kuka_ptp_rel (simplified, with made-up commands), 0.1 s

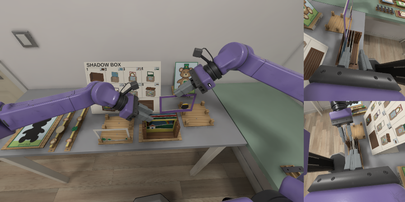R joints 136 70 62 111 122 78 -71, 455 -170 260, 8 73 -68, 99 -11 0, 1. L joints 107 41 79 111 119 50 -54, 432 -47 170, -7 -76 -64, -100 10 0, 28. Torso joints 693. Base. Camera 130 -13 562, 70 -11 -71, -15 -99 0

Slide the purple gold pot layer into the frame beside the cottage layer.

R: PTP_REL {A1 1.20, A2 -1.89, A3 -0.83, A4 1.61, A5 1.05, A6 -2.72, A7 2.65}
R: GRIP(0.0)
L: PTP_REL {A1 0.43, A2 3.83, A3 -0.87, A4 1.12, A5 0.46, A6 2.40, A7 -3.56}
SET_torso({t1 0.9})
